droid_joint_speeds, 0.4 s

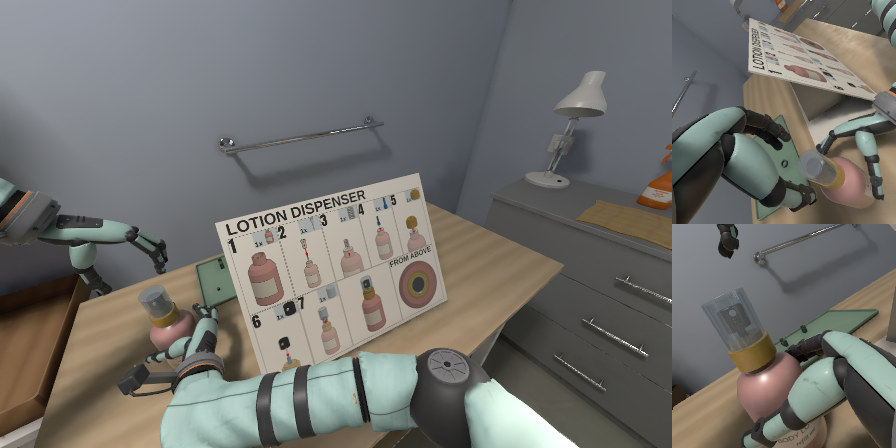R joints 96 -7 -83 76 156 75 -33, 458 345 75, 21 92 -33, 98 -21 4, 81, tips 13 -11 103, 18 89 104, 3 89 105. L joints 86 117 -59 113 149 -71 -4, 457 360 212, -2 -3 -100, -74 68 -1, 54, tips 13 -6 104, 20 -73 106, 5 -72 105. Torso joints 137. Base. Camera 234 15 464, 83 12 -54, 13 -99 -3

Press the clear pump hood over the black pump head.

[0.25, 0.12, -0.05, 0.33, -0.10, 0.36, 0.19, 0.00, 0.000, 0.000, 0.000, 0.000, 0.000, 0.000, 0.000, 0.000, 0.000, 0.12, 0.25, -0.12, -0.05, 0.06, -0.01, 0.47, 0.32, 0.000, 0.000, 0.000, 0.000, 0.000, 0.000, 0.000, 0.000, 0.000, -0.002, 0.000, 0.000, 0.000]
